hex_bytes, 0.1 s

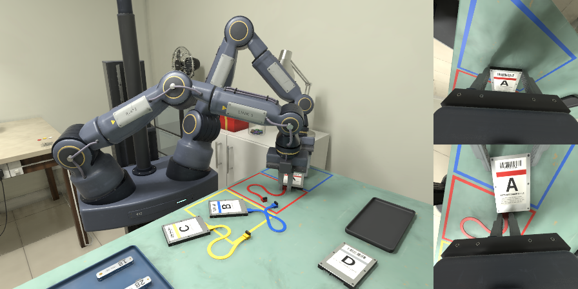R 202 397 703, 5 99 16, 94 0 -34, 13. L 254 396 798, -11 94 -31, 94 0 -33, 69. Camera 1262, -1 35 94, 100 1 0

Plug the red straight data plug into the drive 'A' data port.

7F47FD7FD80A7FF7FBFFF80C8007F580080080075B
